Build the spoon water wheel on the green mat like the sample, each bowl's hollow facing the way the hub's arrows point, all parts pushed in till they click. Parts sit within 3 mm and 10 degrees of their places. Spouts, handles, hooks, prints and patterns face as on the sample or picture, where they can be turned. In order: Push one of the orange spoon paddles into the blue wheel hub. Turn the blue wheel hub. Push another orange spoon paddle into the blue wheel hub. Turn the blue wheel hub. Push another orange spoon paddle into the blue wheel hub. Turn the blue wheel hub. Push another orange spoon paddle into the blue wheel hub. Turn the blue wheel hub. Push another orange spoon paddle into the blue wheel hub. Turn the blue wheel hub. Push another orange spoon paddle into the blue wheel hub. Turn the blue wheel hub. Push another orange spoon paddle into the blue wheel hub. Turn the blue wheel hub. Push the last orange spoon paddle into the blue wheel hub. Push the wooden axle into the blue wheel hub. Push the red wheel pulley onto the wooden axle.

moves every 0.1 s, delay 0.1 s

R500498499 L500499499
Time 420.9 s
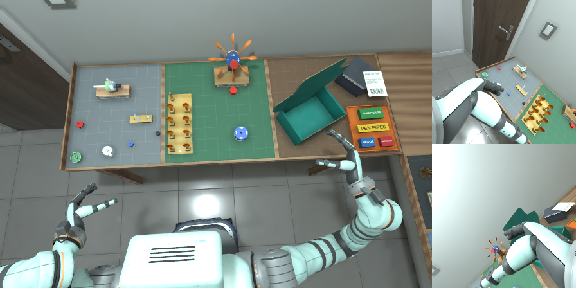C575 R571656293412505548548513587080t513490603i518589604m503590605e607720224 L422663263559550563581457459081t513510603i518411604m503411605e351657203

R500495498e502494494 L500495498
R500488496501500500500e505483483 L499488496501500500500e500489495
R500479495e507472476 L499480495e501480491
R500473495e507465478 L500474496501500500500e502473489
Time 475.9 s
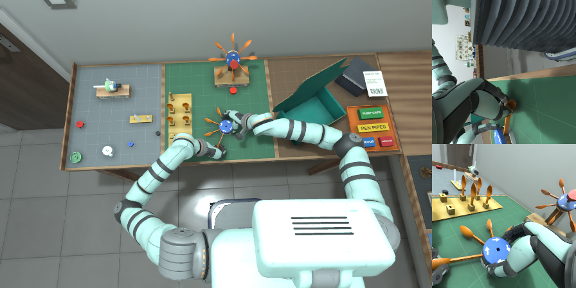C575 R510734337465592483457500590049t513509604i518571605m503569605e607691302 L501737314525581553413494550000t513466604i518455605m503457606e424711251

hold
hold
Rt501521497i499487499m501493499 L502499501t500487495i499508497m501506497
Rt502534492i499479497m501489498 L503499504t501478490i499513494m501509495
Rt503538489i499475496m501487497 L503498505t502475488i498516493m501510494
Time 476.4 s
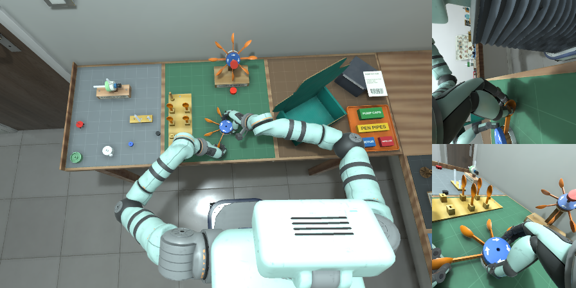C575 R510734337465592483457500590049t513509604i518571605m503569605e607691302 L501737315525581553413494549000t513466604i518455605m503457606e425711252

Rt503539488i499474495m500485497 L503498505
R500499498 L503499505t502477488
R499500497 L503499504501500500500m501510494
R499500496i499473495 L503498504t501475487i495516492
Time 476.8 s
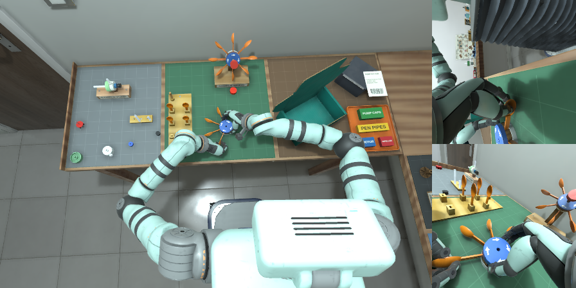C575 R510734337465592483457500590047t512510605i517571605m503569605e607691302 L502737318525581553413494549000t514464604i521456605m503458605e426711254

R499501494 L503498504t501473485i495519490m501511494
R498502494 L503498505t501471482i495522487m501512492
R498502493 L502498507t501470482i496524486m501513492
R498502493t507535489i500470494m502482496 L502499506i498525485
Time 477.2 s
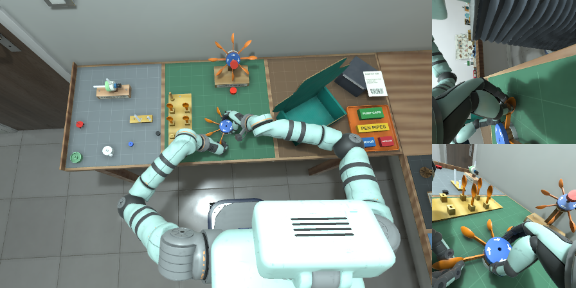C575 R510734336465592484458500591047t510512604i517573605m502571605e607692302 L503737319525581554413494550000t516462603i518454606m504458605e427711255

Lt499473483
Lt501471481i498524486m501512493
Rt507536488i500471494m501482496
R498502494t506533490i500473495m501483497 Lt501478487i498519491m501509495
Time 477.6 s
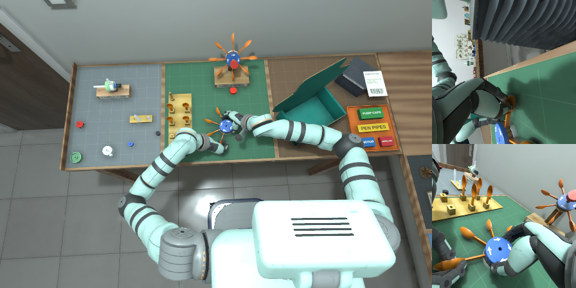C575 R510734336465592484458500591047t509513604i517573605m503572605e607692302 L503737319525581553414494550000t517461603i518453606m503458605e427711256

R500500498t506526494i500478497m501486498 L500498501t499492497i500507498m500504498
R501499501t506521496i500481498m501487498 L499499498t499501500i499500500m499500500
R501499501t505518497i499483498m500489498 L500499498t499502500i499499499m499499499
Rt503517498i499486499m500491499 Lt499502499i499499499m499499499
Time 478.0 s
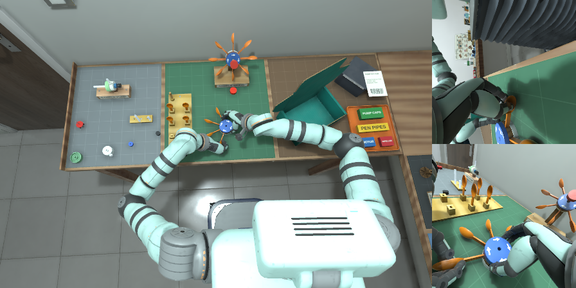C575 R510734336465592483457500590048t510512604i518573605m503571605e607691302 L503737319525580554413494550000t518462603i519451606m504457606e427711255

Rt502516498i499489499m500493499 Lt499502500i500498500m499498500
Rt502515498i499490499m500494499 Lt499506500i500495500m499493500
Rt502515498m500495499 Lt497513501i500491500m500487500
Rt502514499i500491500 L500497498t496515501i500494500m501489500
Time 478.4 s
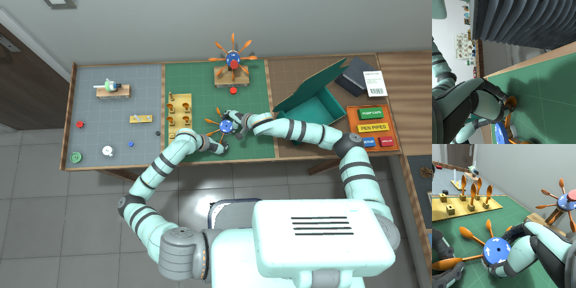C575 R510734337465592483457500590048t511510604i518572605m503570605e607691302 L503737319525580554413494549001t517465603i518449606m503454605e427712255

Rt501513499m501495500 L498489493t497509501i500497500
Rt500513499i500492500 L494481488498498499500
L487477490493492495500
L480475495487486492500t499500500
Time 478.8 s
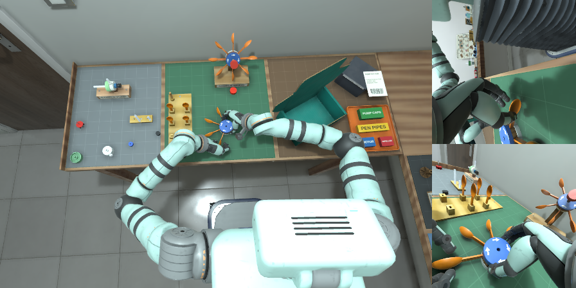C575 R510734337465592483457500590049t511509604i518572605m504570605e607691302 L501733316525581553413495548022t514478604i518443606m504444605e424709254

L478476499483483490500e485487491
R501499499500501500500 L477478501482482488500
R501499499500506500500t500512499 L477479502481481488500
R501499498501512500500 L477479502481481488500
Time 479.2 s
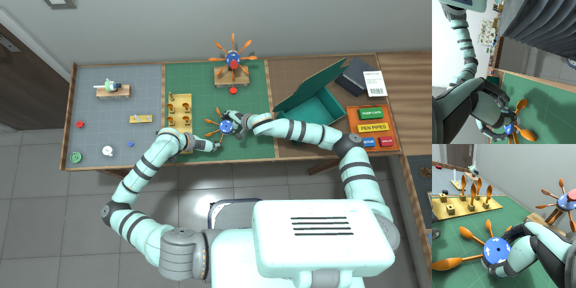C575 R510734337465592483458501591049t511509604i518572605m504570606e607692302 L491723315526588540405518524022t513478604i518443606m504443605e416703249

R500499497501519500500e492508497 L477480501482481488500
R500499497500524501500 L477479502482481489500
R500499496500527501500 L477480503482481489500
R500499497500528500500 L478483504482481488500
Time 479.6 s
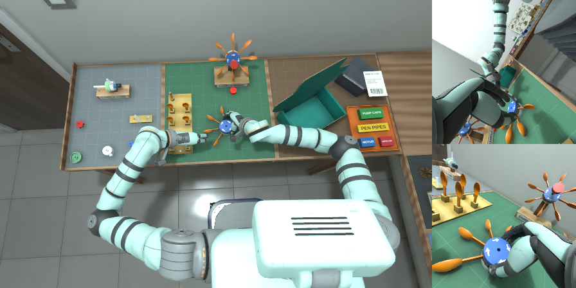C575 R510734336461592493483500599049t510509604i518572605m504570606e604695301 L481714315534592522408537487022t513478604i518443606m504443605e410695243

R500499497501527500500 L480487506482481488500
R500499497501526500500 L482492509481481489500
R500499498500521500500e477510493 L485497513481481489500
R500499498500514499500t501509500i499494500m500497500 L487501516482480489500
